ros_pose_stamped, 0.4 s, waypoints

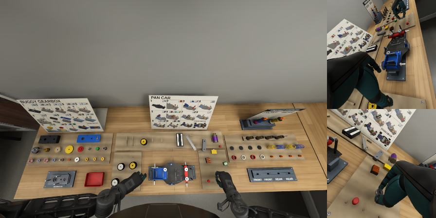R 84 -335 52, 0 -1 -100, 100 -6 0, 8, tips 15 29 124, 15 60 126, 6 44 65, -10 42 57. L 80 143 110, 0 0 -100, -57 82 0, 48, tips 15 -3 125, 15 -90 126, 6 -43 74, -10 -40 66. Base. Head 0 69. Camera 216 0 887, 36 0 -93, 0 -100 0
right_pose: {position: {x: 0.0845, y: -0.3354, z: 0.0519}, orientation: {x: 0.727, y: 0.687, z: -0.003, w: 0.001}}
right_gripper: {position: 0.0079}
right_thumb: {thumb_x: 0.0152, thumb_y: 0.0290, thumb_z: 0.1243}
right_index: {index_x: 0.0155, index_y: 0.0599, index_z: 0.1261}
right_middle: {middle_x: 0.0063, middle_y: 0.0440, middle_z: 0.0646}
right_ring: {ring_x: -0.0100, ring_y: 0.0418, ring_z: 0.0569}
left_pose: {position: {x: 0.0802, y: 0.1434, z: 0.1100}, orientation: {x: -0.301, y: 0.954, z: 0.000, w: 0.001}}
left_gripper: {position: 0.0482}
left_thumb: {thumb_x: 0.0152, thumb_y: -0.0033, thumb_z: 0.1248}
left_index: {index_x: 0.0149, index_y: -0.0899, index_z: 0.1256}
left_middle: {middle_x: 0.0064, middle_y: -0.0431, middle_z: 0.0742}
left_ring: {ring_x: -0.0099, ring_y: -0.0405, ring_z: 0.0661}
base: {forward: 0.0000, left: 0.0000, turn_left: 0.000}
head: {pan: -0.002, tilt: 1.201}

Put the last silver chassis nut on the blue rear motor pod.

right_pose: {position: {x: 0.0826, y: -0.2353, z: 0.0985}, orientation: {x: 0.711, y: 0.703, z: -0.001, w: 0.001}}
right_gripper: {position: 0.0000}
right_thumb: {thumb_x: 0.0160, thumb_y: 0.0405, thumb_z: 0.1214}
right_index: {index_x: 0.0174, index_y: 0.0493, index_z: 0.1226}
right_middle: {middle_x: 0.0063, middle_y: 0.0450, middle_z: 0.0621}
right_ring: {ring_x: -0.0100, ring_y: 0.0425, ring_z: 0.0562}
left_pose: {position: {x: 0.0799, y: 0.1439, z: 0.1101}, orientation: {x: -0.301, y: 0.954, z: 0.000, w: 0.001}}
left_gripper: {position: 0.0485}
left_thumb: {thumb_x: 0.0153, thumb_y: -0.0033, thumb_z: 0.1247}
left_index: {index_x: 0.0148, index_y: -0.0898, index_z: 0.1256}
left_middle: {middle_x: 0.0064, middle_y: -0.0431, middle_z: 0.0743}
left_ring: {ring_x: -0.0099, ring_y: -0.0405, ring_z: 0.0662}
head: {pan: -0.005, tilt: 1.201}
